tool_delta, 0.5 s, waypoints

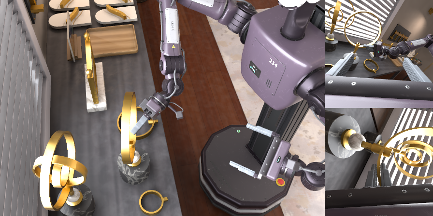R -86 1018 649, -64 39 -66, -3 -87 -49, 7. L 242 865 504, -86 8 51, 43 -42 80, 110. Camera 1223, 1 81 59, 100 -1 0

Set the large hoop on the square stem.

R500500500501500499517
